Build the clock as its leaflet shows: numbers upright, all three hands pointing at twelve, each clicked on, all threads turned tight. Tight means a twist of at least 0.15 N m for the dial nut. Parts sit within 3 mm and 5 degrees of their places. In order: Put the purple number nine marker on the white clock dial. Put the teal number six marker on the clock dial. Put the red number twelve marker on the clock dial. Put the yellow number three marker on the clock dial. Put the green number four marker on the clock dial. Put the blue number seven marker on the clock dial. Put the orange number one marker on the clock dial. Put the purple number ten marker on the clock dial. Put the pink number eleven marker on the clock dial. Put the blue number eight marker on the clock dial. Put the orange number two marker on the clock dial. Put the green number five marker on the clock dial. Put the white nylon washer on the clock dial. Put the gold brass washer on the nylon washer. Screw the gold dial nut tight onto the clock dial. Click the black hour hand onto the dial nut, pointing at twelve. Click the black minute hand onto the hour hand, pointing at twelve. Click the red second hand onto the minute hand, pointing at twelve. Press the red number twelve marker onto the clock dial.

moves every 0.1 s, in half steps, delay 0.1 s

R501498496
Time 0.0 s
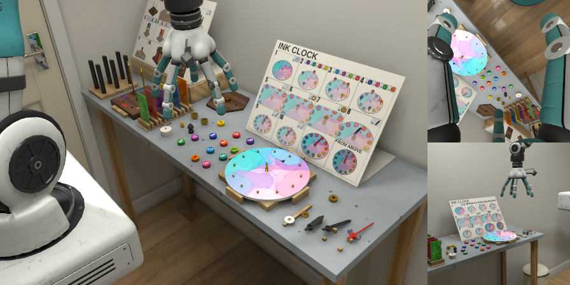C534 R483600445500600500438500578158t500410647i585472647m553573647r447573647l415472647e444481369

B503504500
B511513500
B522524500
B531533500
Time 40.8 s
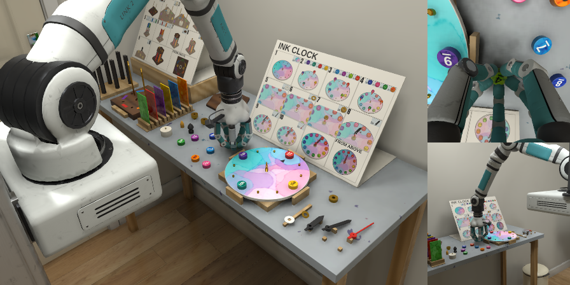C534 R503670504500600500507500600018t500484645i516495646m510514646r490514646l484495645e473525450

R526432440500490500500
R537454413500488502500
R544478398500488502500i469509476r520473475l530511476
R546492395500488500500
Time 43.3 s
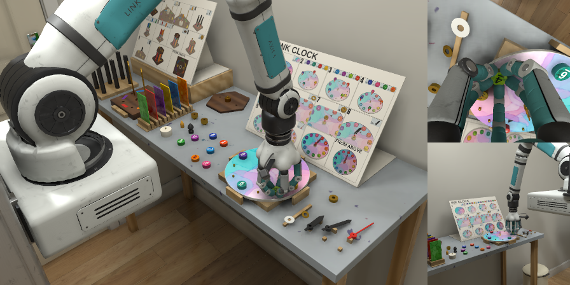C534 R528671448500600500480500598018t500484645i516495646m510514646r490514645l484495645e495516424

Ri468510475r519473475l531510476
R500520498
hold
hold
R498508498t500513493i482506489m489485489r511485489l517506489
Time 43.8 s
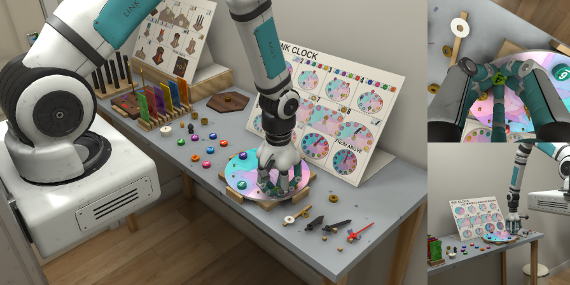C534 R528672448500600500480500598018t500483645i516495645m510514645r490514645l484495645e495516424

R498496498t500501500i499500500m500499500r501500500l501500500
R500494498t500499500i501500500m501500500r500501500l499500500
R500492498m500500499
R498478500t500500499i500500499m500500499r500500499
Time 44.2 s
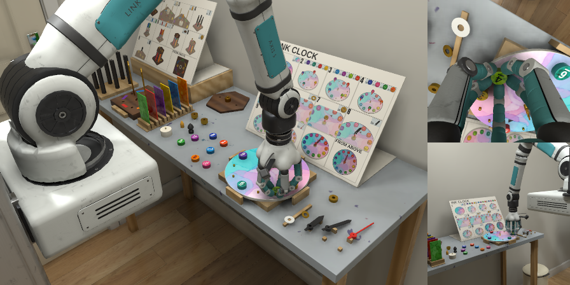C534 R528671448500600500480500598023t500481646i518494647m512516646r489516646l482494646e494515424

R495462503500502500500t500500499i500500499m500500499r500500499l500500499
R482452521500510500500t500498499i501499499m501501499r499501499l498499499
R463454544500520500500t500497500i503499500m501502500r498502500l497499500
R449468566500530500500t500497501m502503501r498502501l496499501
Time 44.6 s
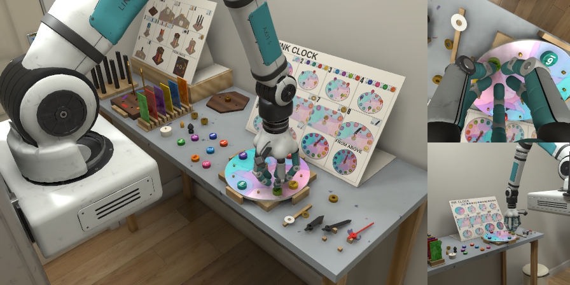C534 R525662453500600500488500599025t500480645i519494645m512516645r488517645l481494645e488509424

R441482576500536500500t500497501i503499501r498502501
R438492580500538500500t500498501
R438498582500540500500r499501501
R438500582500540500500
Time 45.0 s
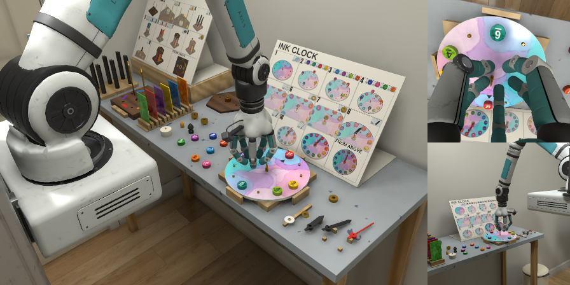C534 R511660471501600499516501599030t500477646i522493646m513518646r487518646l479493646e479509433

R438500580502538500500
R438498580502538500500
R438498580502540502500
R438500580502540502500
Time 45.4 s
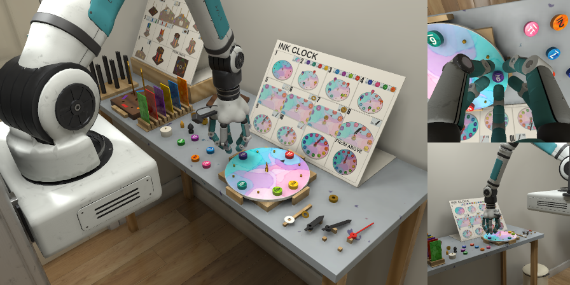C534 R498660489500600499544501590030t500477646i522493646m513518646r486519647l478493646e470512442

R440506578502538500500
R446518569502538500500
R455530557502538500500
R471538535502532500500
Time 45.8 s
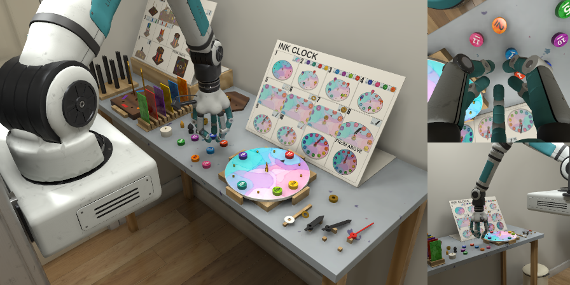C534 R486664505500600499568500573030t500477646i522493646m513518646r486519647l478493646e464518450

R487538516502526500500
R498522502
R498506498500504500500
hold
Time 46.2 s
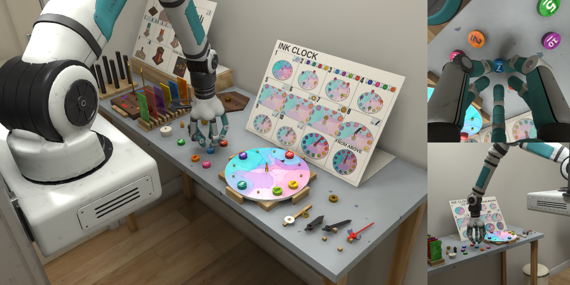C534 R485670507500600499576500565030t500477646i522493646m513518646r486519647l478493646e463523454

hold
R500510498502500500500
R500524498
R500530498
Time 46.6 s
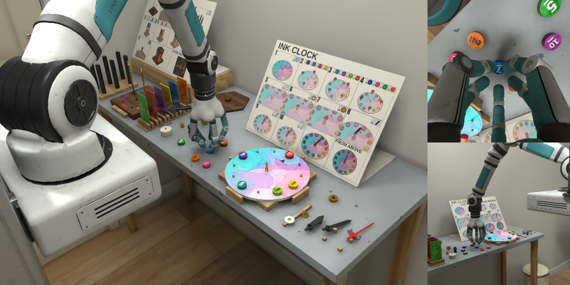C534 R484672507500600500576500565030t500477646i522493646m513518646r486519647l478493646e464525455

R500528498
R500520498
R499512496
hold
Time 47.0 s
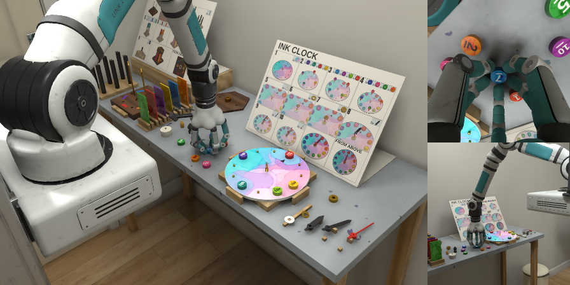C534 R485677507500600500576500565030t500477646i522493646m513518646r486519647l478493646e465528456

hold
R500498498t500501500i499501500m499499500r501498500l501500500
Rt500505500i496502500m497496500r503496500l504501501
Rt500508500i492503500m495494500l507502500
Rt500505500i496501500m497496500r503496500l504501500
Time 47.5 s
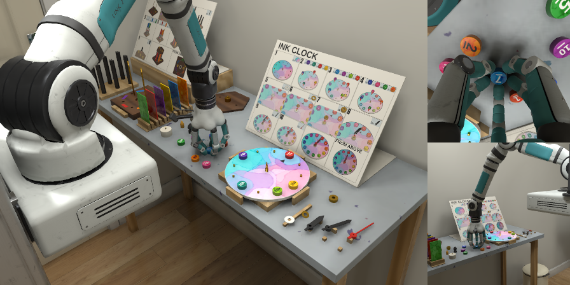C534 R485678507500600500576500565024t500481647i519494647m512516647r488516647l481494647e465529456

Rt500501500i495501500m500499500r503495500l505502500
Rt500505497i492502496m495493496r506492496l508503496
Rt500516491i479507486m487482486r513482486l522507486
Rt500524484i468510475m480473475r520473474l532510475
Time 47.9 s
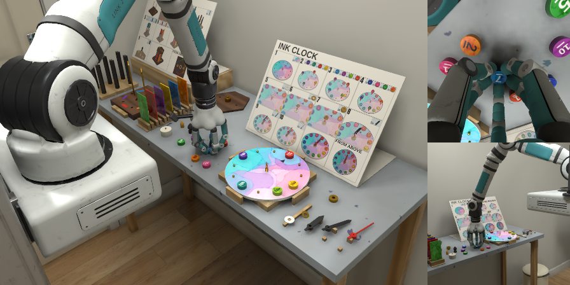C534 R485677507500600500576500565020t500482646i517495647m511514647r489514647l483495647e465529456

Rt500525482i467511472m479472473r521472472l533511472
Rt500525483i468511474m480473475r520473474l533511474
Rt500524484
Rl532510474
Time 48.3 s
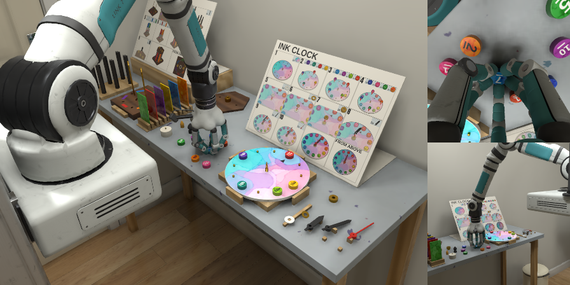C534 R485678507500600500576500565018t500483646i516495646m510514646r490514646l484495646e465529456

Ri468510474
R500494498
R501480496
R501464492500496500500
R510452469500486500500
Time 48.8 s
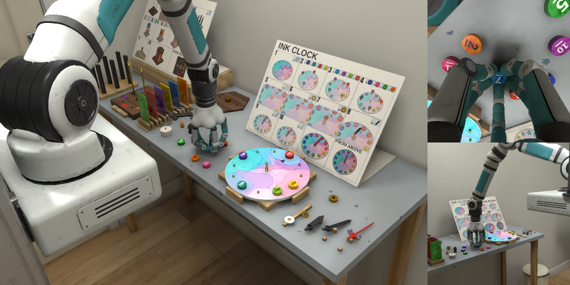C534 R485674507500600500576500565018t500483646i516495646m510514646r490514646l484495646e464525455

R521450445500476500500
R531464422500464500500
R538482407500456500500
R539494402500454500500
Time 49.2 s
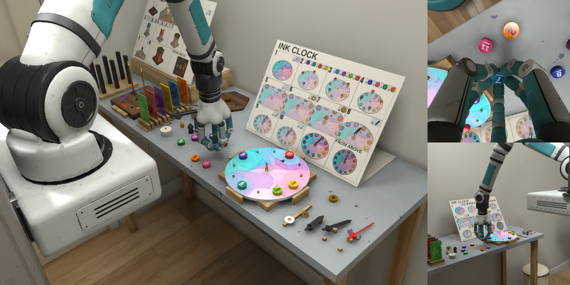C534 R491667492500600500557500582018t500483646i516495646m510514646r490514646l484495646e468515446

R539496403500454500500
R536500409500454500500
R532502418498454500500
R524506435498460500500
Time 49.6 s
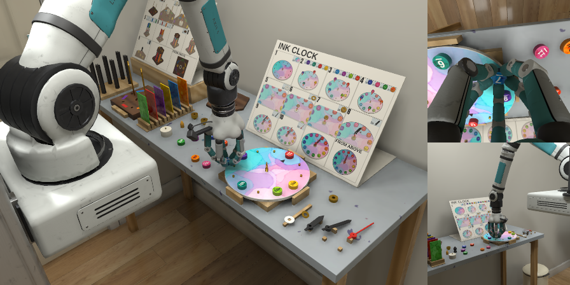C534 R499667472500600500526500597018t500483646i516495646m510514646r490514646l484495646e475511438

R517508454500470500500
R507506475500482500500
R501502492
Ri468509474m481472475l532511474
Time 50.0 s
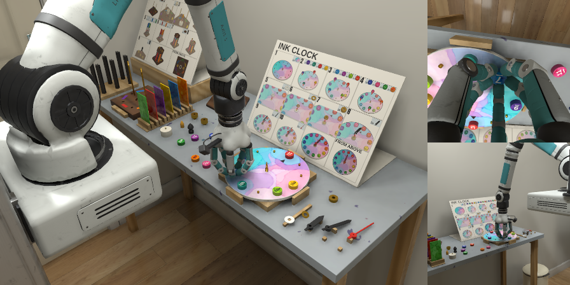C534 R501668467500600500511500599018t500483646i516495646m510514646r490514646l484495646e478511436

hold
R501498496
R501502496
R501506496498500498500
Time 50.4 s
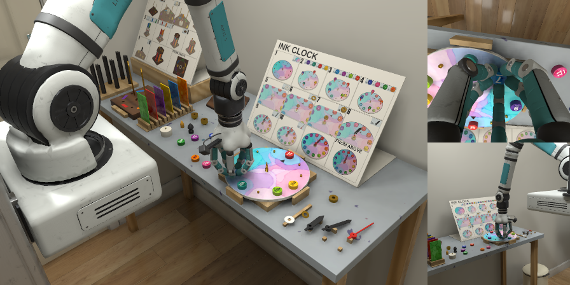C534 R501669466500600500511500599018t500483646i516495646m510514646r490514646l484495646e478511436

R500508498
R498512498500500500500
R498514498
R500514498
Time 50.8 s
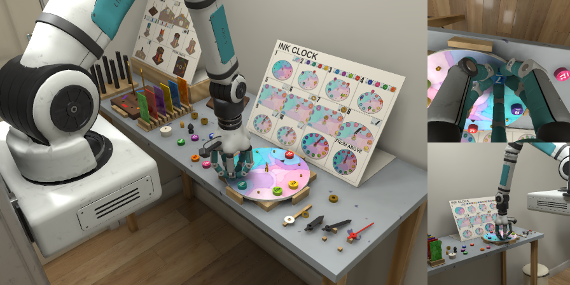C534 R501671466500600499511501599018t500483646i516495646m510514646r490514646l484495646e479513438

R500514498
R500516498
hold
R498516498
hold
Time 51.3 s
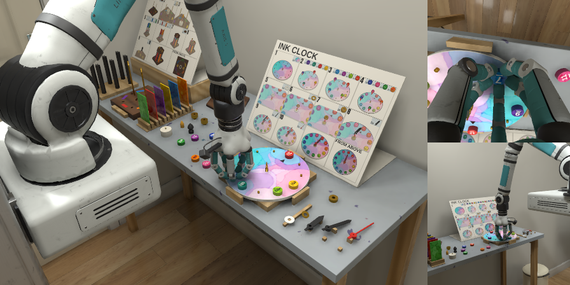C534 R501672466500600500511500599018t500483646i516495646m510514646r490514646l484495646e479514438

hold
R499506496t500513493i482506489m489485489r511485489l518506489
R499496496t500499500i499500500m500499500r500499500l501500500
R500496498i501500500m501500500r499500500l500499500
R500492498l500500499
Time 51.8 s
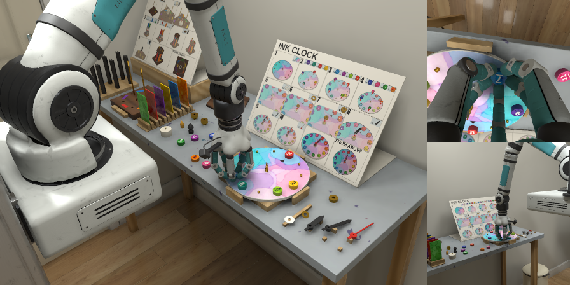C534 R501671467500600499511501599021t500481646i518494647m511515646r489515646l483494647e479513438

R496478501t500500499i500500499m500500499r500500499l500500499
R492466511500502500500t500500499i500500499m500500499r500500499l500500499
R482470539500510500500t500497499i502499499m501502499r499502499l498500499
R474484572500520500500t500496500i504499500m502503500r498503500l496499500
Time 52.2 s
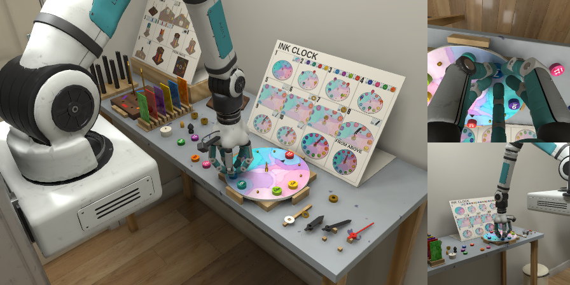C534 R499666471500600500514500599023t500481645i518494646m512515645r489515646l482494646e475510437

R478494596500528500500t500497501m502503501r498503501
R486498607502534500500t500498501i503499501m501503501l497499501
R493498611502536500500
R496500609502538500500
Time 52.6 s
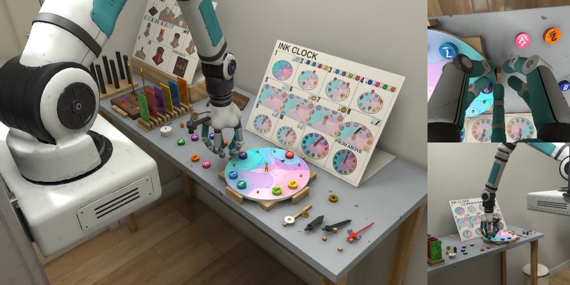C534 R496666493500600499537501593029t500477646i522493646m513518646r487518646l478493646e470516446

R495502601502538500500r499501500
R496506587500534500500
R498514565502522500500
R498520542
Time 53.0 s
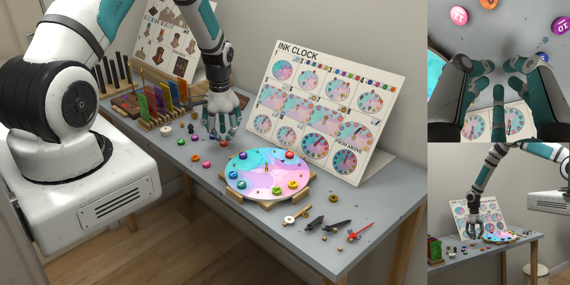C534 R495668513500600499558501581031t500477646i522493646m513519646r486519646l478493646e468526454

R499514518502502500500
R499502504
hold
hold
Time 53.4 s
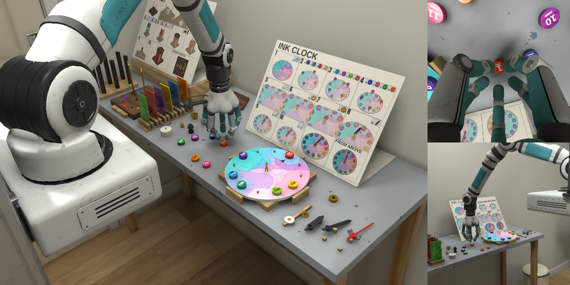C534 R495669516500600500559500581031t500477646i522493646m513519646r486519646l478493646e468529455

R500514498
R502526498
R500530498
R500526498
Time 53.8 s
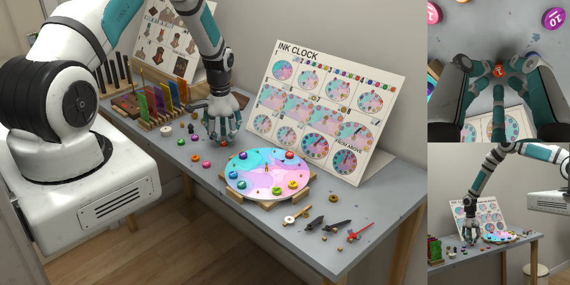C534 R495674516500600500559500581031t500477646i522493646m513519646r486519646l478493646e469533457

R498520498
R500512498
R500504498
hold
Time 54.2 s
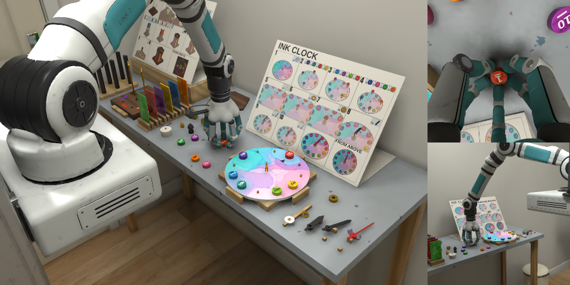C534 R495678516500600500559500581031t500477646i522493646m513519646r486519646l478493646e469535458

Rt500501500i499500500m500499500r501499500l501500500
Rt500504500i496501500m498496500r503496500l505501500
Rt500508500i492502500m496493500r505494500l508502500
Rt500506500i495502500m497496500r503496500l503501500
Rt500506497i491503495m494492495r506492495l509503495
R499500496t500514490i479507485m487482485r513482485l521507485
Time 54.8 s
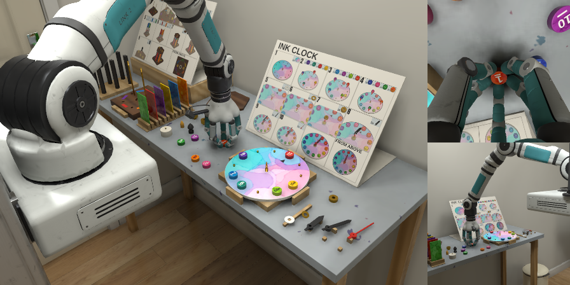C534 R495677516500600500559500581022t500482647i518494647m512516647r489516647l482494647e469535458

Rt500523484i469510475m481473475r520473475l531510475
Rt500523484i469510476r520474476l531510476
Rr519475477
Ri470509477l529511477
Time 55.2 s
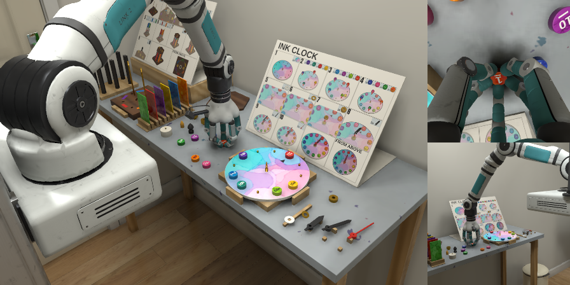C534 R495678516500600500559500581018t500483645i516495645m510514645r490513645l484494645e469535458

hold
hold
R500480498
R503460494
